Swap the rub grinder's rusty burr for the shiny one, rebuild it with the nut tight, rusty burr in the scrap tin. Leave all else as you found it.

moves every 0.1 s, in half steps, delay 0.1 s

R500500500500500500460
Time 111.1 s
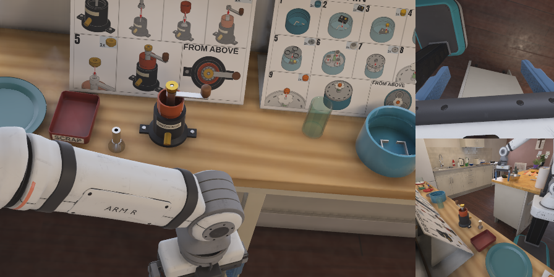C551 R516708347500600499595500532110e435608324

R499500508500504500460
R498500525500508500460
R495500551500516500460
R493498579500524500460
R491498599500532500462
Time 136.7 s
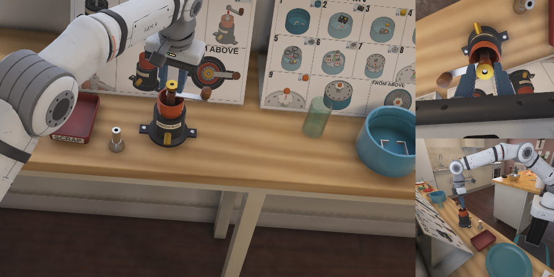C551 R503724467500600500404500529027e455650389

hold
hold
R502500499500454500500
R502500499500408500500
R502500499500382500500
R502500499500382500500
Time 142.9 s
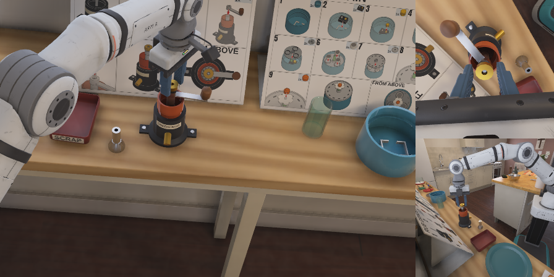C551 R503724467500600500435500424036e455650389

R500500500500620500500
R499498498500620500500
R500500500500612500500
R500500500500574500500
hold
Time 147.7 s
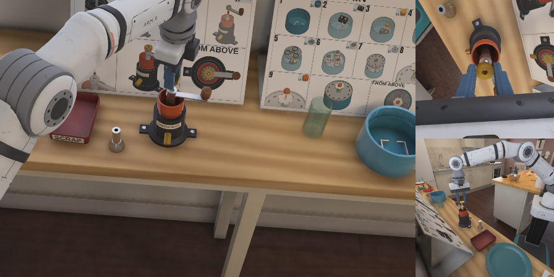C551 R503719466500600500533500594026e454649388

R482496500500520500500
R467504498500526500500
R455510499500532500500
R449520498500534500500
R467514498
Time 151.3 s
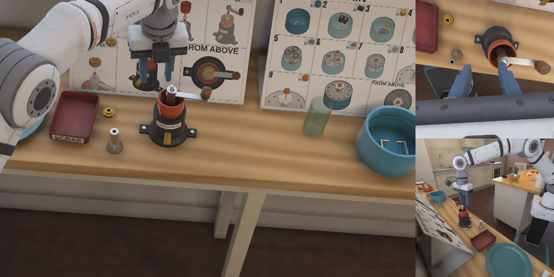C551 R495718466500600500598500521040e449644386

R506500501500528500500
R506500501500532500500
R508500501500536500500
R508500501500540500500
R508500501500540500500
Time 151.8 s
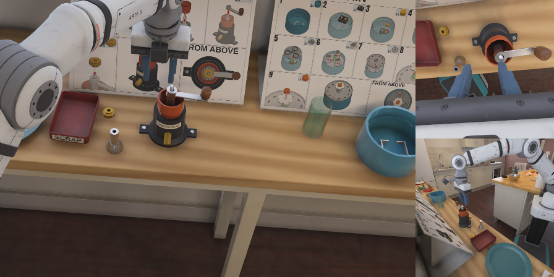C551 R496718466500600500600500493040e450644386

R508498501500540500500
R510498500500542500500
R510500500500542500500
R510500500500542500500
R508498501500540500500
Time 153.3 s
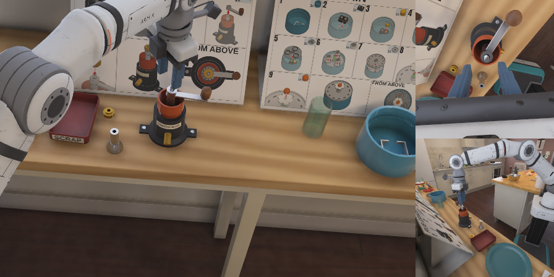C551 R502718467500600500558500418040e453648387

R503500500500520500500
R503500500500520500500
R501500502500518500500
R502500499500518500500
R503500500500516500500
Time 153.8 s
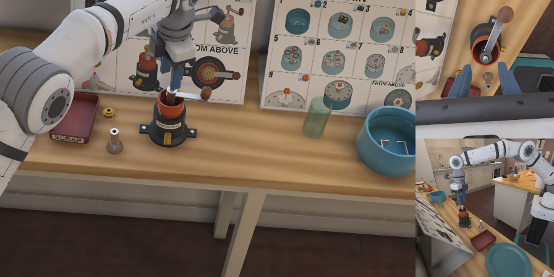C551 R502718467500600500543500410040e454648388

R503502500500510500500
hold
hold
hold
R502500499500508500500
R502502499500514500500
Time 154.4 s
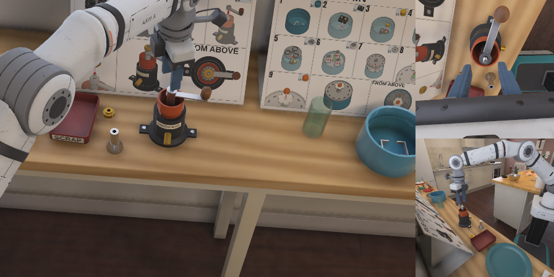C551 R503718467500600500538500407040e454649388

R502502499500516500500
R503502500500516500500
R503502500500518500500
R503504500500520500500
R500504500500522500500
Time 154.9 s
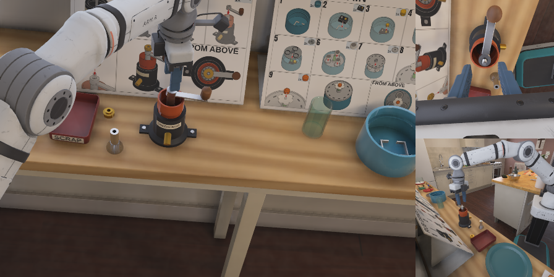C551 R503719467500600500521500402040e454649388

R500504500500522500500
R500506500500522500500
R500506500500522500500
R500510500500520500500
R500512500500514500500
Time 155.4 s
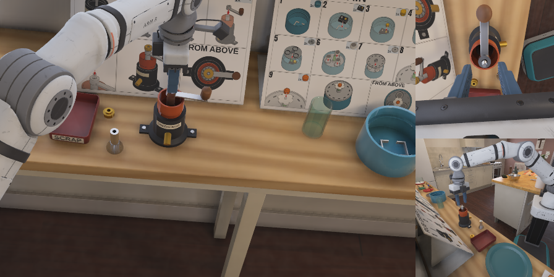C551 R503720467500600500504500400040e454649388

hold
hold
hold
R500514500500502500500
R500528500500504500500
R502536499
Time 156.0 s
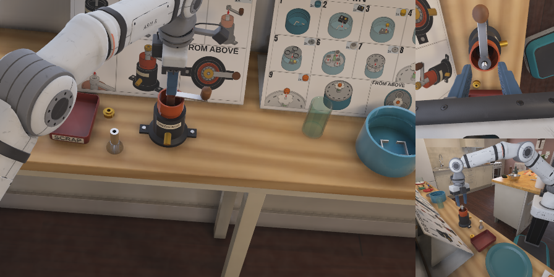C551 R503722467500600500499500400040e455650388

R500528500
R499516498
hold
hold
R502498499500500500460
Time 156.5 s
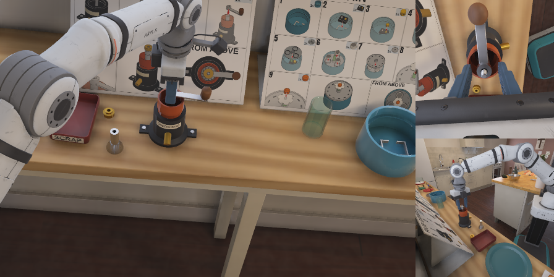C551 R503728467500600500498500400040e455651389

hold
hold
R500500500
hold
hold
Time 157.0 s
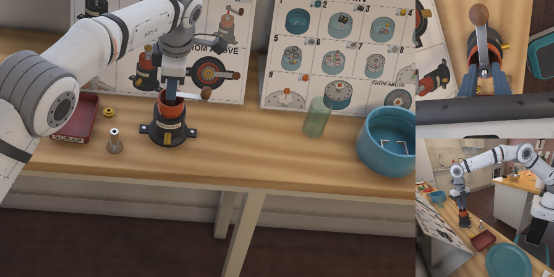C551 R503728467500600500498500400021e455651389

R499498498
R499486498
R499472498
R500456500
R502452499
R512462493500494500500
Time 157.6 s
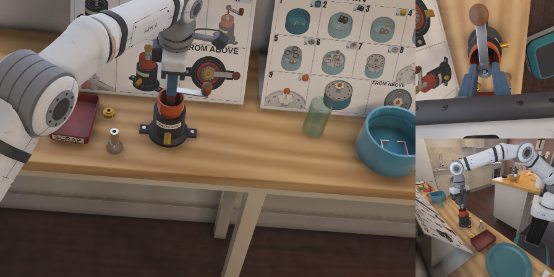C551 R503724467500600500498500400021e455650388

R526476484500488497500
R553500467500482497500
R572522456499478496500
R580552452501472494500
R572576459502470493500
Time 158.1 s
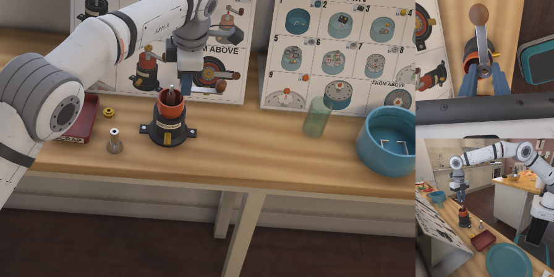C551 R512720461502600500509500400021e458649385

R557594466502470493500
R551602471502470493500
R547606472502472493500
R544604474502472493500
R533592480501476494500
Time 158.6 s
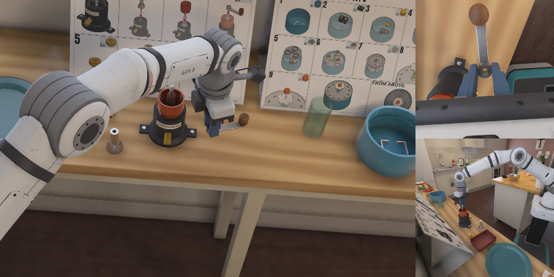C551 R527743453506600503535500406021e467655383

R521576488502482496500
R509552495
R503530497
R500512500
hold
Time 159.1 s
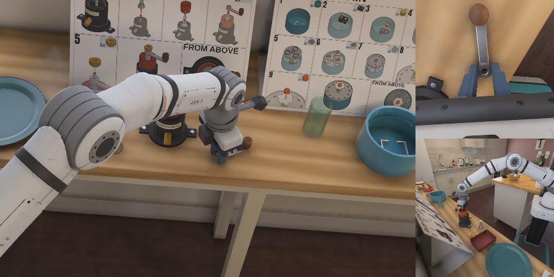C551 R532760450508600505546500411021e471662384

R500502500500498500500
hold
R500502500500500500500
R500502500500500500515
hold
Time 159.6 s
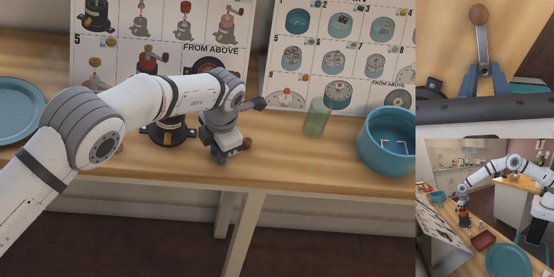C551 R532761450508600505547500412021e471662384

hold
hold
R500490500
R500476500
R494452502500506500540
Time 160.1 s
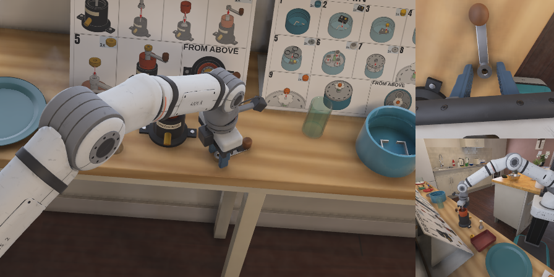C551 R532761450508600505547500412036e471662384

R482430510500514503540
R467412520498524504540
R455404527497530505538
R444402533498532507500
R438404535498532507500
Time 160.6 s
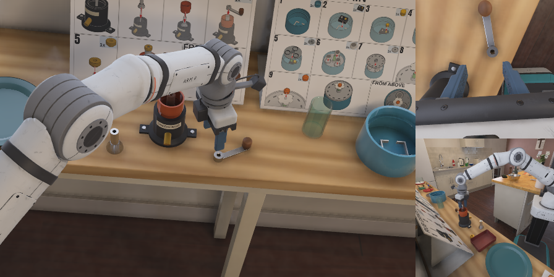C551 R527743453507600503534500406058e466655384

R434410539498532507500
R426420543498532507500
R426436543499530506500
R437454537499524506500
R456484526499518506500
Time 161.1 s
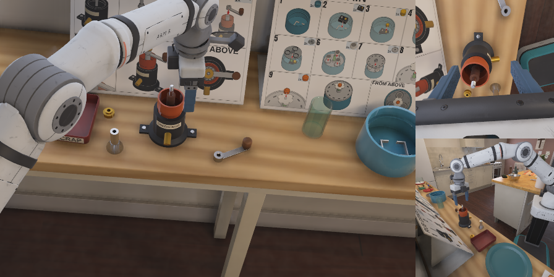C551 R510722463502600500507500400078e457649386

R474516516500514503500
R488540507
R496546501
R499536498501500502500
hold
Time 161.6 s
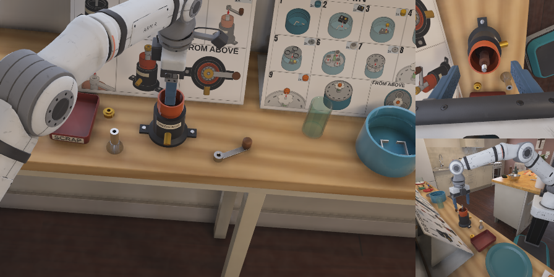C551 R503725467500600500497500400078e455650389

R500502500
hold
hold
R500510500
R500522500
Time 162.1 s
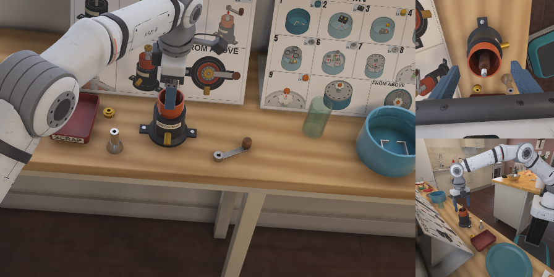C551 R503728467500600500496500400078e455651389

R500534500
R500540500
R502534499
R502524499
R500510500
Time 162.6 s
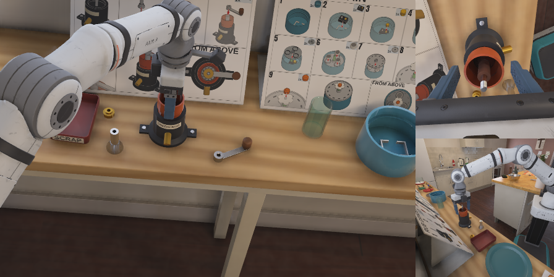C551 R503736467500600500497500400078e456653390

hold
hold
R500500500500500500460
R502500499500500500460
R500500500500500500460
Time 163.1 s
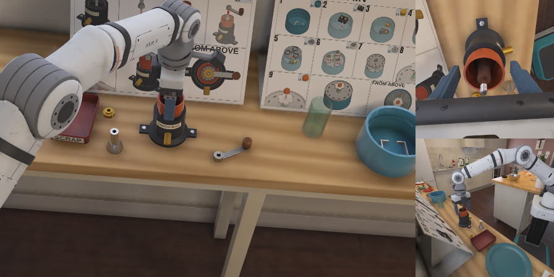C551 R503737467500600500497500400072e456653390

R500498500500500500460
R500498500500500500460
R500498500500500500490
R500496500500500500490
R500484500500500500490
R500466500
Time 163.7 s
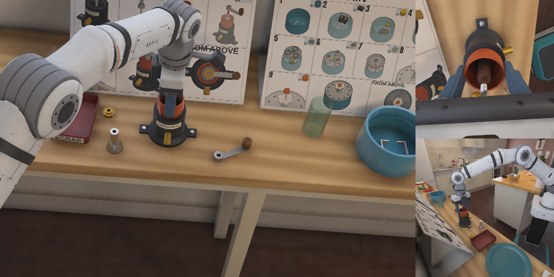C551 R503737467500600500497500400057e456653390

R500438500
R500418500
R500406500
R498410501
R489430506498506501500
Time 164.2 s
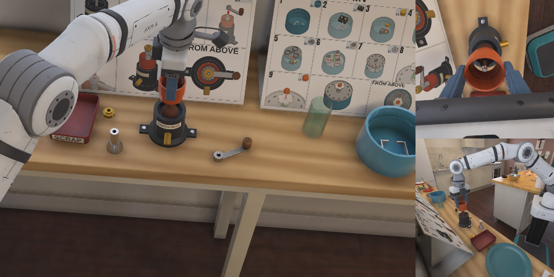C551 R503721467500600501496501400057e455650388

R476458518498514501500
R454490533500520500500
R439516543499522498500
R439552543500526500500
R451580535500530500500
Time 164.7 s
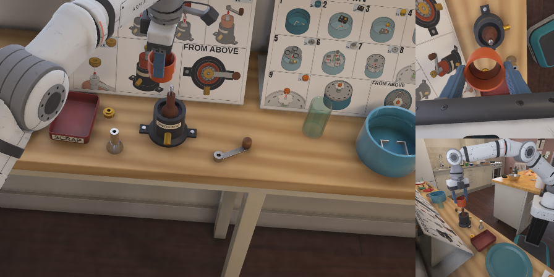C551 R495713472500600500485500401057e451650391

R462600526500532500500
R465604524500532500500
R468606521500532500500
R474604516501530502500
R485592510501524502500
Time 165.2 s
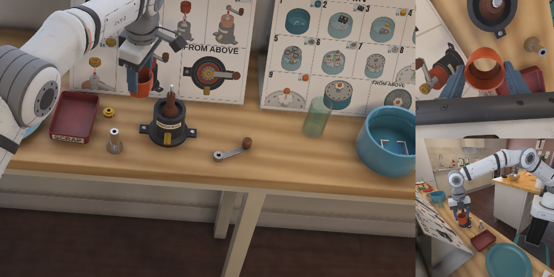C551 R485737479500600499459499409057e447657397

R493578504500518500500
R498554501
R499532498502504499500
R500512500
hold
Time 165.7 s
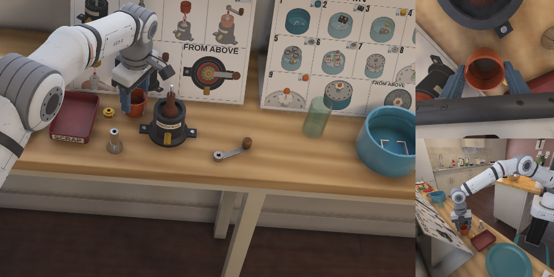C551 R483754481500600500447500415057e447664401

hold
hold
R500500500500500500517
hold
hold
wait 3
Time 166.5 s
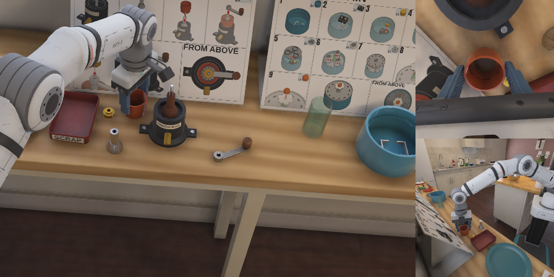C551 R483754481500600500447500415065e447664401

hold
hold
R502492499
R502478499
R503458497500496500462
R506440495500490500500
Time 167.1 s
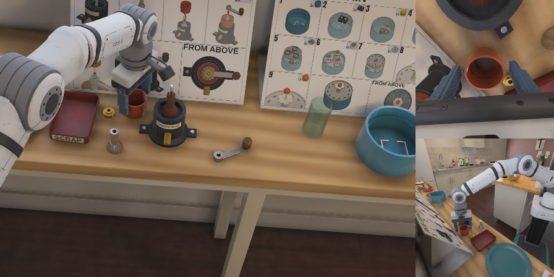C551 R483753481500600500447500415074e447663400

R518428488500480500500
R534428475500472500500
R547428466500464500500
R553428461498462501500
R556424461500462500500
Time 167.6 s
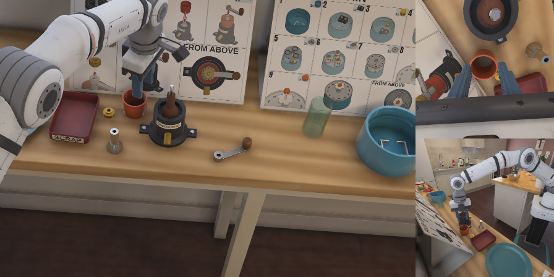C551 R489737477500600500463500407036e449655395

R558426460500462500500
R549434465500464500500
R538454474500470500500
R523480484499478498500
R514504491499486498500
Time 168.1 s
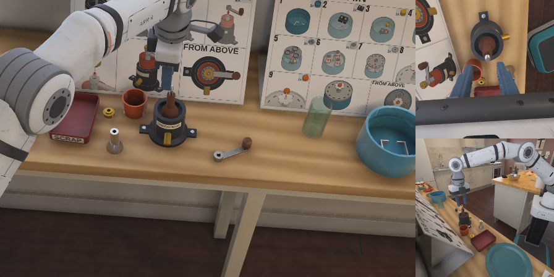C551 R502720468500600501496501400036e454649388

R506524495500492500500
R502534499500496500500
R502530499
R500516500
R500504500
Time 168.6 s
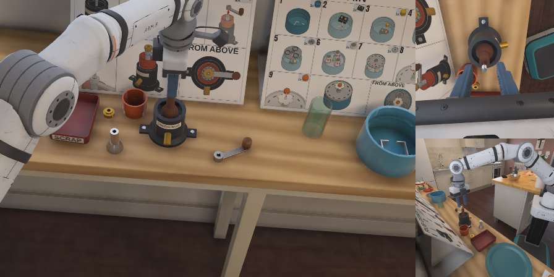C551 R503725467500600500501500400036e455650389

hold
hold
R500510500
R499522498
R499536498
R500540500
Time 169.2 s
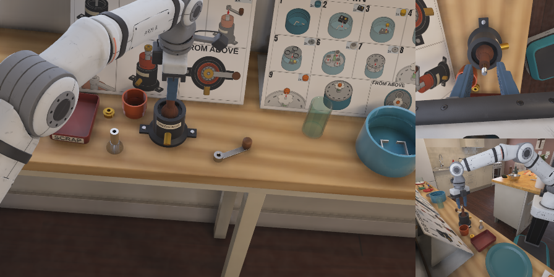C551 R503727467500600500501500400036e455651389

R500536500
R500526500
hold
hold
R500500500
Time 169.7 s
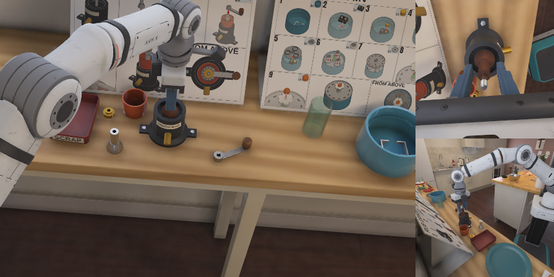C551 R503735467500600500501500400036e456653390

R500500500500500500464
hold
hold
hold
hold
hold
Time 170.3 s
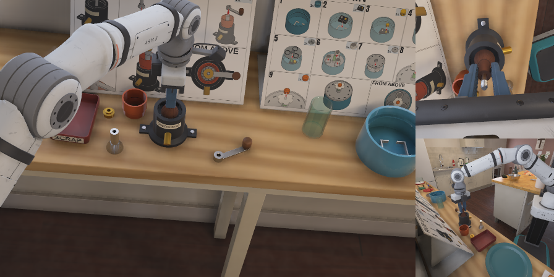C551 R503735467500600500501500400018e456653390

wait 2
R500492500
R500476500
R500454500
R499432498
R500418500
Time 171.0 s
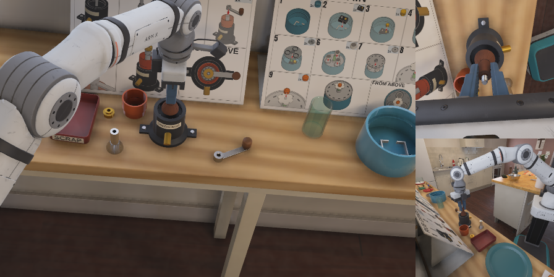C551 R503731467500600500501500400017e455652389

R500412500
R497418500500498500500
R492430499498494501500
R477452498498488501500
R459486498500482500500
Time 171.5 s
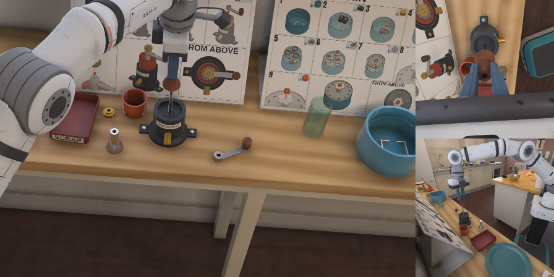C551 R503711467500600500503500400017e454648387

R437518495500478500500
R417540494500476500500
R404550494500476500500
R400554492500476500500
R400554492500474500500
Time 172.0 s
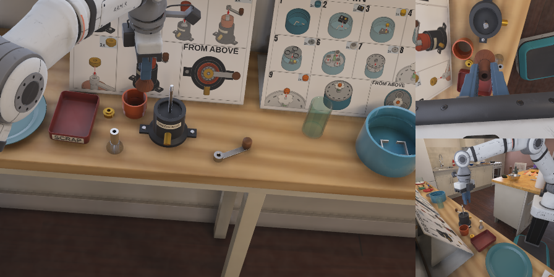C551 R486715466500600500521500402017e445639384

R400554492501474502500
R398554493501474502500
R398554493500476500500
R404552494500476500500
R414548493498476501500
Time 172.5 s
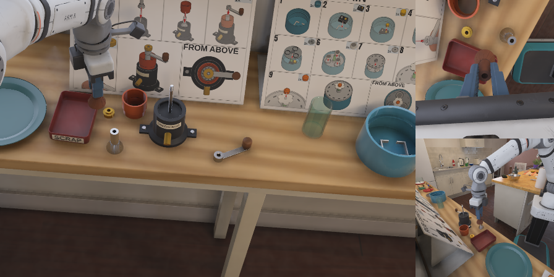C551 R461730464500600500542500409017e433633383

R435544494498480501500
R461538496500486500500
R482528500
R494512499
hold
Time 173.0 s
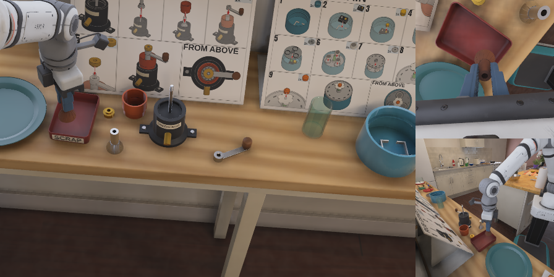C551 R447740463500600500555500416017e427633385

hold
hold
hold
R500512500
R500528500
R500544497
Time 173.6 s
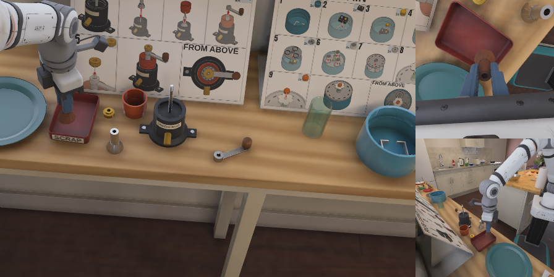C551 R447742463500600500555500416017e427634386

R500548497
R500538497
R500524500
R500510500
hold
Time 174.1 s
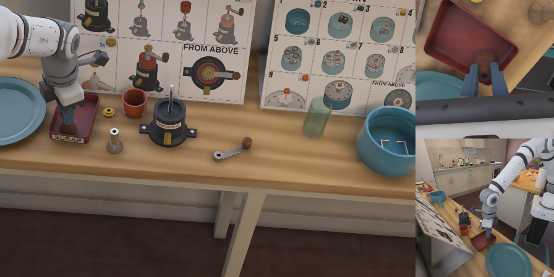C551 R447751463500600500555500416017e428638389

hold
R500500500500500500515
hold
hold
hold
R500500500
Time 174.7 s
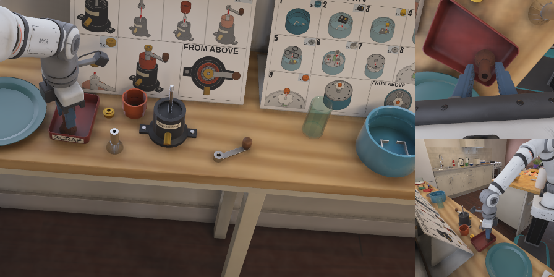C551 R447751463500600500555500416032e428638390

hold
R500492500
R500478500
R502460499500498500504
R506448498500496500500
R524452491500492500500
R547468482500486500500
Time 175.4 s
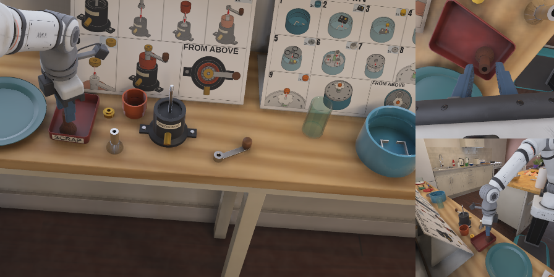C551 R447745463500600500556500417036e428635387

R572486471500482500500
R590494467500478500500
R594496463500478500500
R587496467500478500500
R565504475500482500500
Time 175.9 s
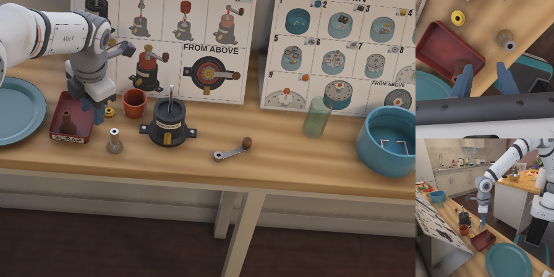C551 R465740456500600500568500427036e436633382

R538516487499488498500
R518520493499494498500
hold
hold
R500498500
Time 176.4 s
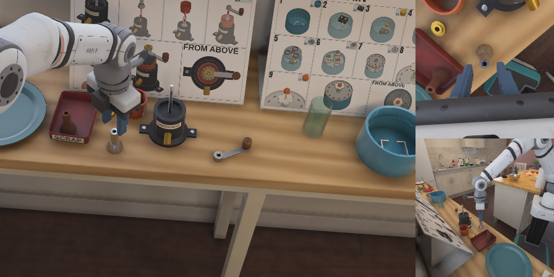C551 R474743453500600500575500433036e441634381

hold
R500502500
R500510500
R498522501
R498536501
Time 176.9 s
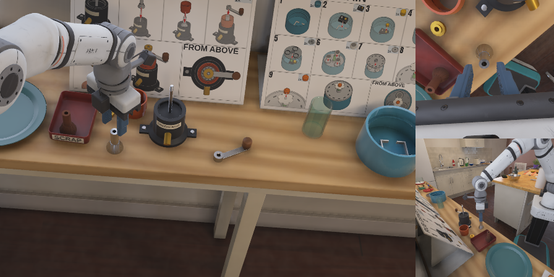C551 R474743453500600500574500433036e441634382

R498542501
R500536500
R500524500
R500512500
hold
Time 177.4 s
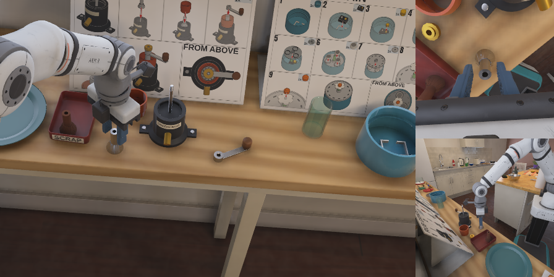C551 R474752453500600500574500433036e442638385

hold
R500500500500498500464
hold
R500500500500500500500
hold
